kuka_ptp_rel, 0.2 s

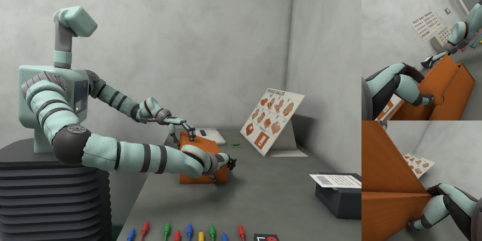R joints 42 64 -42 75 -49 30 118, 619 -312 38, 29 49 -82, 81 32 49, 53, tips 12 6 104, 18 72 105, 4 72 105. L joints 65 10 -56 93 29 -70 79, 510 -185 110, 31 -38 -88, -77 44 -46, 43, tips 14 -14 104, 17 -69 105, 4 -70 105. Torso joints 237. Base. Camera 402 -1038 368, 11 97 -20, 99 -11 0

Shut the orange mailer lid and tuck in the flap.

R: PTP_REL {A1 -0.02, A2 0.05, A3 0.01, A4 0.08, A5 0.01, A6 -0.04, A7 0.04}
R: GRIP(52.3)
L: PTP_REL {A1 1.56, A2 -0.45, A3 2.82, A4 -1.77, A5 10.82, A6 -3.80, A7 -0.55}
L: SET_thumb({thumb_x 0.0, thumb_y 4.4, thumb_z 0.3})
L: SET_index({index_x 0.0, index_y -4.4, index_z 0.0})
